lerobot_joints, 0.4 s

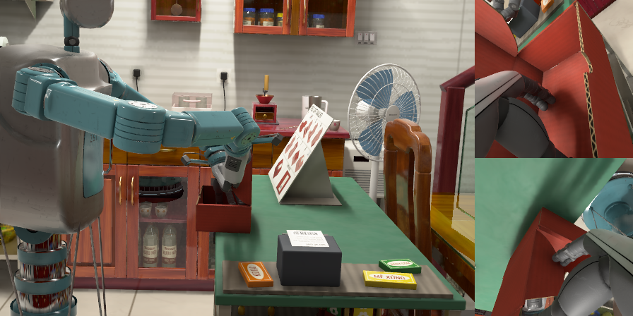R joints 89 38 -88 91 123 -55 144, 514 -13 176, 9 99 -11, -32 -7 -94, 95, tips 15 -8 124, 21 100 126, 4 104 125. L joints 54 44 -64 110 54 -55 -2, 480 118 15, 10 4 -99, -51 86 -2, 92, tips 13 8 124, 21 -99 125, 4 -99 125. Torso joints 267. Base. Camera 565 -1669 510, -4 98 -19, 100 4 4
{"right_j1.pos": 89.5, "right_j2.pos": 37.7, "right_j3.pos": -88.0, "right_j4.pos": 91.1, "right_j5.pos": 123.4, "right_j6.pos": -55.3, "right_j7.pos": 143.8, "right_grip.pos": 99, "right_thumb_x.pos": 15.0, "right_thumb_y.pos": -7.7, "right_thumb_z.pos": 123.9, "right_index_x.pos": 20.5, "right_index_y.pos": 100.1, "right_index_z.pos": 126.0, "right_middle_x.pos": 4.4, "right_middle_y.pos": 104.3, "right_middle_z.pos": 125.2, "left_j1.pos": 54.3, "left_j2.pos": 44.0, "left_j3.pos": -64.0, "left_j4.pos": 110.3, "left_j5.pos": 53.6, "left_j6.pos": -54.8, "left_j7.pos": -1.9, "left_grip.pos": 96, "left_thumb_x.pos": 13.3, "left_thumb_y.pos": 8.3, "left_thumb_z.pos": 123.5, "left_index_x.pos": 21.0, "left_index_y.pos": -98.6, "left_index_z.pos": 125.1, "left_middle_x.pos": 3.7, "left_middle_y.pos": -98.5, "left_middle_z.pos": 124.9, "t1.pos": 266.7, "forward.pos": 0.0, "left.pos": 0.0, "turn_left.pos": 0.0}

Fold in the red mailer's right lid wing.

{"right_j1.pos": 85.1, "right_j2.pos": 36.5, "right_j3.pos": -85.5, "right_j4.pos": 83.6, "right_j5.pos": 134.9, "right_j6.pos": -59.4, "right_j7.pos": 151.3, "right_grip.pos": 75, "right_thumb_x.pos": 15.2, "right_thumb_y.pos": 5.2, "right_thumb_z.pos": 124.5, "right_index_x.pos": 20.7, "right_index_y.pos": 91.8, "right_index_z.pos": 124.8, "right_middle_x.pos": 4.5, "right_middle_y.pos": 91.6, "right_middle_z.pos": 125.0, "left_j1.pos": 53.5, "left_j2.pos": 43.9, "left_j3.pos": -64.5, "left_j4.pos": 109.2, "left_j5.pos": 53.2, "left_j6.pos": -54.0, "left_j7.pos": -2.4, "left_grip.pos": 80, "left_thumb_x.pos": 15.2, "left_thumb_y.pos": 4.1, "left_thumb_z.pos": 124.6, "left_index_x.pos": 21.1, "left_index_y.pos": -97.8, "left_index_z.pos": 125.5, "left_middle_x.pos": 4.1, "left_middle_y.pos": -98.1, "left_middle_z.pos": 125.0, "t1.pos": 266.1, "forward.pos": 0.0, "left.pos": -0.2, "turn_left.pos": 0.0}
